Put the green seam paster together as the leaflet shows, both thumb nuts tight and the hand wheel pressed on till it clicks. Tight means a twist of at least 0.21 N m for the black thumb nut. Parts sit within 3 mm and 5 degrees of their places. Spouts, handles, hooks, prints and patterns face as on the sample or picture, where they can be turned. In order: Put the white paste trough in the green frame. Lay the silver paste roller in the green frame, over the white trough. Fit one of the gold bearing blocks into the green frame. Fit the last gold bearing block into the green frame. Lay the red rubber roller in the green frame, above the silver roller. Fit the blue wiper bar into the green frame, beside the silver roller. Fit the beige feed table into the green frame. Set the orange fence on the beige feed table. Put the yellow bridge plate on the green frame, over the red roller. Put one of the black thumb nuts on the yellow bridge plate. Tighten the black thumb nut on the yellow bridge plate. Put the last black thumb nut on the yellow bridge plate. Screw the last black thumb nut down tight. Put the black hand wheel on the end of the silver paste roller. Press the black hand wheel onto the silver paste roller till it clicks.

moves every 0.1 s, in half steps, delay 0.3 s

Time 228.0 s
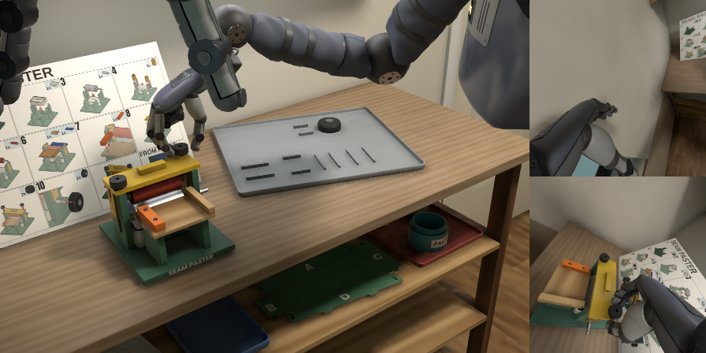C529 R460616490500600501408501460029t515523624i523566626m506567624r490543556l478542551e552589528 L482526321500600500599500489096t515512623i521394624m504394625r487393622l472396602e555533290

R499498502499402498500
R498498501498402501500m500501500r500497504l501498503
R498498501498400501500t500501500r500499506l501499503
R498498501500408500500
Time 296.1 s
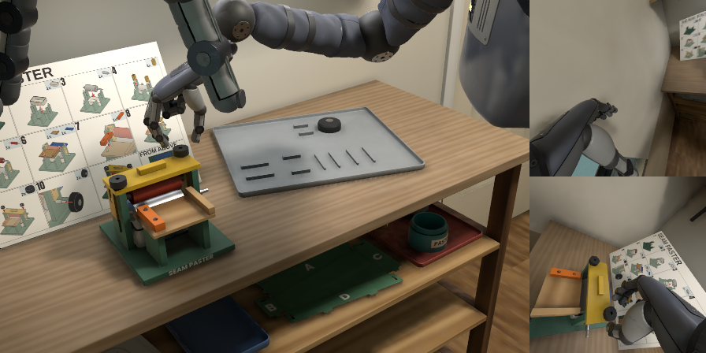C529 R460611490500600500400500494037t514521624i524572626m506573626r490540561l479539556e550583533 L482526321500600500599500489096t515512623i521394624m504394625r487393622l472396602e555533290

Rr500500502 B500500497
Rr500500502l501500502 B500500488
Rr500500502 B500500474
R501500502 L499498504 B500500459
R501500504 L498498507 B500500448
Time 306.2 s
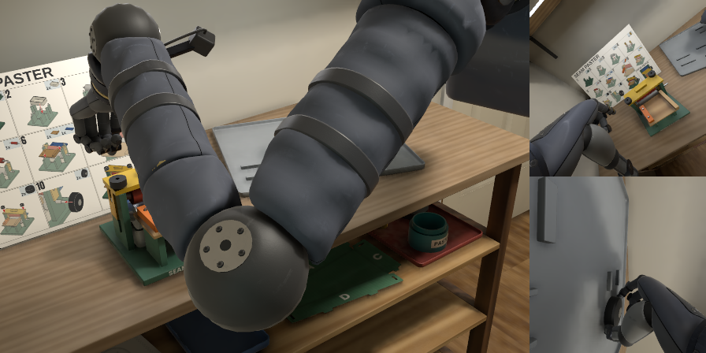C529 R533650584546571553424500565030t515516624i515578625m506544563r490541557l478541551e605589531 L451593432500600500557500417071t515512623i515396624m506456578r490460572l479462568e496571343

R492454488497502505500 L478502496503500489500
R478448467491504511500 L459518495505500482500
R462456444484506517500 L444540492508500475500
R448472425479508520500 L436556495510498468500
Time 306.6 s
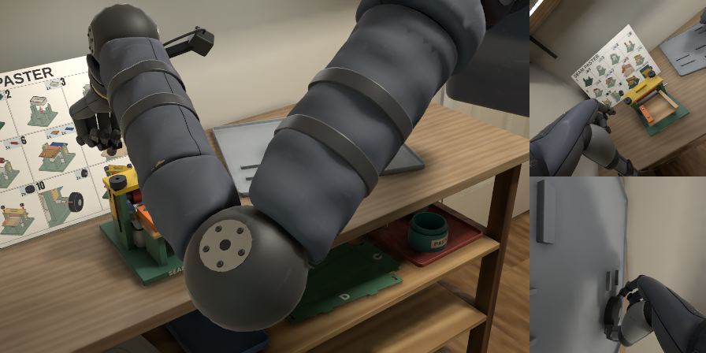C529 R532646583545572553424500566030t515516624i516578625m506544563r490543556l478542551e606588533 L450593432502600500556499417071t515512623i515396624m506456574r490459566l478461560e495571344

R444486416477508523500 L436562501511496464500
R443494412476508525500e472516472 L447564510511496464500
R443494414474510526500 L459566517511496466500
R444494416474510526500 L469566525511496466500
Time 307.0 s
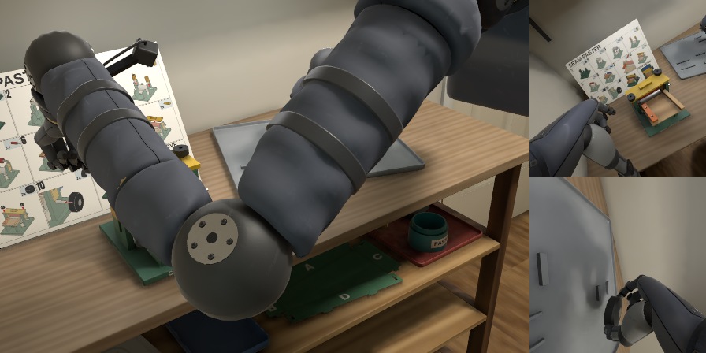C529 R523639569537583540428499569030t515516624i516578625m506544563r490543556l478542551e603590529 L439602431523597507556493417071t515512623i515396624m506456574r490459566l478461560e491574351

R444496416474510526500 L480566532511494466500
R443494414476510527500 L493568541511494466500
R445494413476508527500 L505568548509494464500
R445496413476508525500e477514461 L514562552508492469500
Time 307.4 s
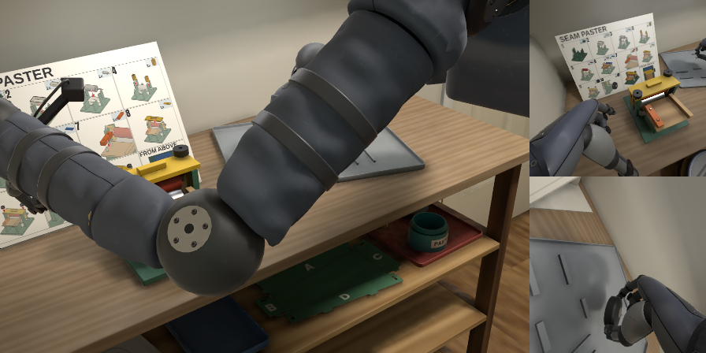C529 R510638550522595521433499574030t515516624i515578625m506544563r490543556l478542551e596594521 L431616436548586516555485418071t515512623i515396624m506456574r490459566l478461560e486579367

R445496413474508526500e474512459 L518556551509492473500
R445496413474510526500e477512454 L515542539506494478500
R445496413474510528500 L511528526504496484500
R445498413476508527500 L511514516
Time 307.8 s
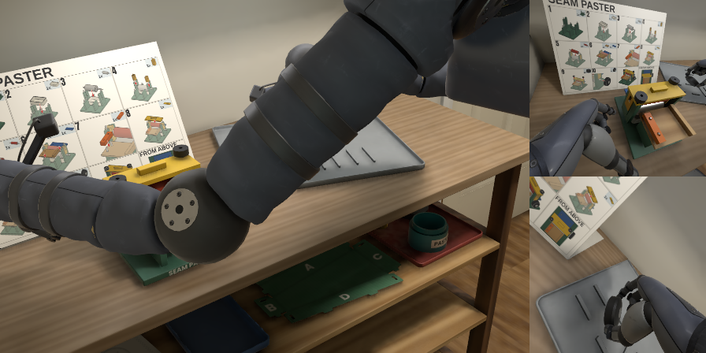C529 R497637530503600502438500579030t515516624i515578625m506544563r490543556l478542551e591598512 L433630447567570525554477419071t515512623i515396624m506456574r490459566l478461560e483582383

R445496413476508525500t503522496i501480496 L513504511
R449496419477508523500e480500472 L512500507
R454498430479508522500e484494494 L510500506
R465500449484506517500e487492506 L505500505
